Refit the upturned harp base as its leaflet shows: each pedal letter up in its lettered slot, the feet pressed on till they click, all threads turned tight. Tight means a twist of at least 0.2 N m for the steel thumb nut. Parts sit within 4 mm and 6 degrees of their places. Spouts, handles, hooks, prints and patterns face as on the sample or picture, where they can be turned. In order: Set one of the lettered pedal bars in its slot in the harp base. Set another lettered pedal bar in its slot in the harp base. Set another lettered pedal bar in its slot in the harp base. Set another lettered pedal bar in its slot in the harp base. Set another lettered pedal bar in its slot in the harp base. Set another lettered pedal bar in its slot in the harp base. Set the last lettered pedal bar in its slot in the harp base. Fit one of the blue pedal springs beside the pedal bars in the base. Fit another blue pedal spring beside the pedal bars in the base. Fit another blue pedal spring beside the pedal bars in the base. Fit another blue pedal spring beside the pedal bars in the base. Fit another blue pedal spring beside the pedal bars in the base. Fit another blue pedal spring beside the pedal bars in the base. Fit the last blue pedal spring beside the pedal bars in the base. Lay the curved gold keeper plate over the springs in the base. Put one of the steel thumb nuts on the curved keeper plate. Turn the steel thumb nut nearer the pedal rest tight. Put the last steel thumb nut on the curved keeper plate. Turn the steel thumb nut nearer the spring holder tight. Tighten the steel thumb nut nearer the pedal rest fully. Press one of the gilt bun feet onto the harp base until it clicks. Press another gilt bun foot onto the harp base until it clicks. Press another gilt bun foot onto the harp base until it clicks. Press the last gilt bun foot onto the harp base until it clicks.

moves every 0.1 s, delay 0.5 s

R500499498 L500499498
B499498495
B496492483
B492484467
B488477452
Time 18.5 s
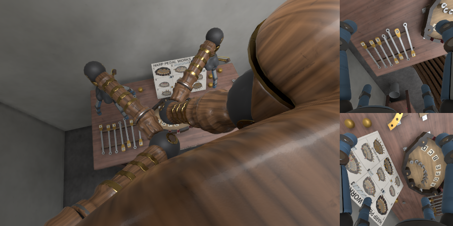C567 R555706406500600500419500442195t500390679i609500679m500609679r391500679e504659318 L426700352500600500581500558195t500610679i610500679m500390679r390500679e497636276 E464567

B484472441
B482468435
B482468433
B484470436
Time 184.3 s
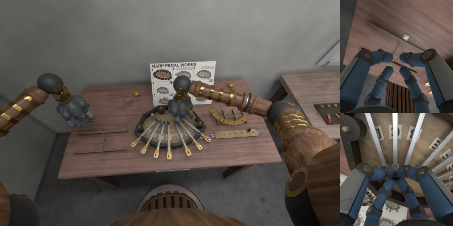C558 R516703371500600500402500520014t500480678i515500678m500513677r483500678e611627328 L387684355500600500522500598027t500523679i523500679m500477678r476500679e342611260 E496558

R501511499i494500497
Rm500498499
hold
R501499499
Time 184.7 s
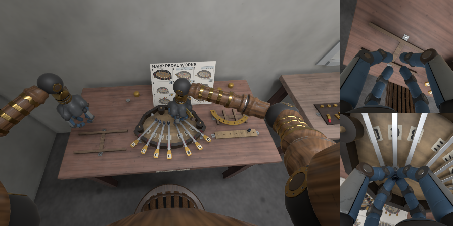C558 R516708371500600500402500520014t500480678i515500678m500513677r483500678e610629327 L387684355500600500522500598027t500523679i523500679m500477678r476500679e342611260 E496558

hold
Rt500501500i497500499m500499500r503500499
Rt500499500i499500500m500499500r501500500
Ri501500500m500501500r499500500
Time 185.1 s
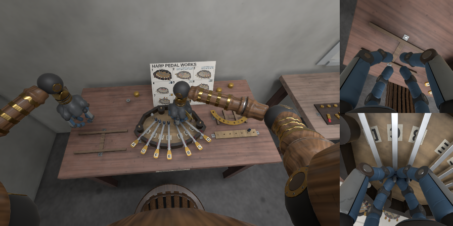C558 R516712371500600500402500520014t500480678i515500678m500514677r483500678e609631325 L387684355500600500522500598027t500523679i523500679m500477678r476500679e342611260 E496558

Rt500498500i502500500m500502500r498500500
hold
Rm500501500
R501495499t500498500i506500500m500506500r495500500
R501487499i506500500m500507501
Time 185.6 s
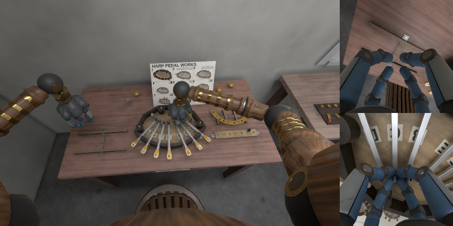C558 R516712371500600500402500520015t500479678i516500679m500514678r483499679e609631325 L387684355500600500522500598027t500523679i523500679m500477678r476500679e342611260 E496558

R508478499500502500500t500499501m500507501e507490503
R521471497500505500500t500499501i503500500e518488498
R535474496500507500500
R547485494499507500500m500501500r499501500
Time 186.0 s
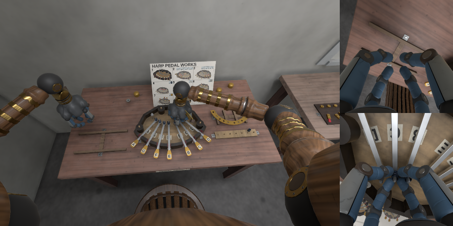C558 R516711371500600500402500520018t500478678i518500679m500516678r481499679e609631325 L387684355500600500522500598027t500523679i523500679m500477678r476500679e342611260 E496558

R553496493499507500500
R555503494500506500500
R555506495500506500500e533494469
R554507494499507500500
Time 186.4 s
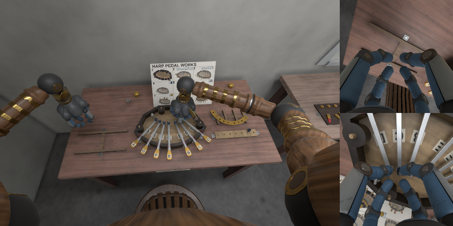C558 R522701371500600501403500525027t500476679i524500679m500523679r477499679e614627325 L387684355500600500522500598027t500523679i523500679m500477678r476500679e342611260 E496558

R554508494499507499500
R554508494500507499500
R554508494500507500500
R553507494500507500500
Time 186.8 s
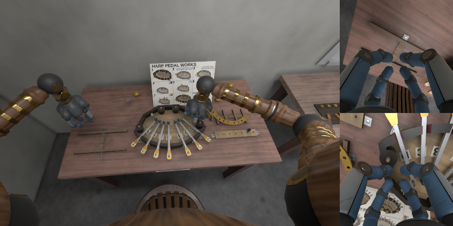C558 R544700369499600501406499534028t500476679i524500679m500524679r476500679e630626313 L387684355500600500522500598027t500523679i523500679m500477678r476500679e342611260 E496558

R554508493500507499500e519491472
R554508494500507499500
R554508494500507500500
R553508494500506500500
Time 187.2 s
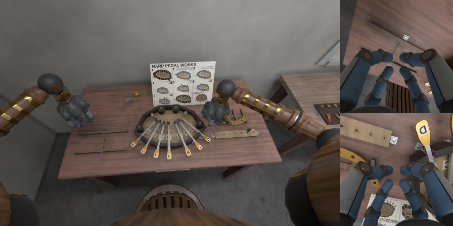C558 R567704366500600500410500544028t500476679i524500679m500524679r476500679e643624297 L387684355500600500522500598027t500523679i523500679m500477678r476500679e342611260 E496558

R553508494500505499500
R553508494500505499500
R552509494500506500500
R550510495500506500500
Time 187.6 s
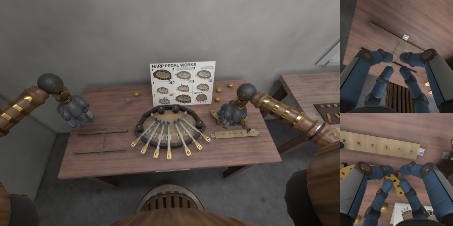C558 R591708364500600500415500553028t500476679i524500679m500524679r476500679e651621283 L387684355500600500522500598027t500523679i523500679m500477678r476500679e342611261 E496558

R539511495500505499500e504496490
R524512497500503499500
R511509498
hold
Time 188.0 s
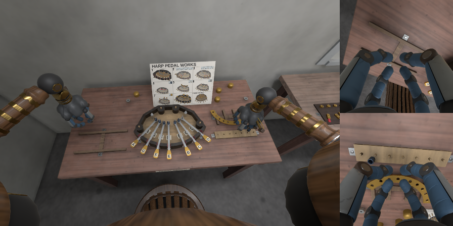C558 R614712362500600500420500560028t500476679i524500679m500524679r476500679e656619270 L387684355500600500522500598027t500523679i523500679m500477678r476500679e342611261 E496558

hold
R499499499500501500500
hold
R500502499
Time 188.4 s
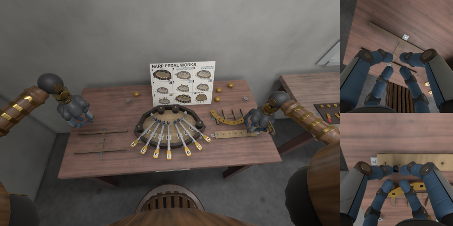C558 R629717361500600500424500565028t500476679i524500679m500524679r476500679e658617265 L387684355500600500522500598027t500523679i523500679m500477678r476500679e341611261 E496558

R500506500
R500510500
R499511499
R499511499501500500500
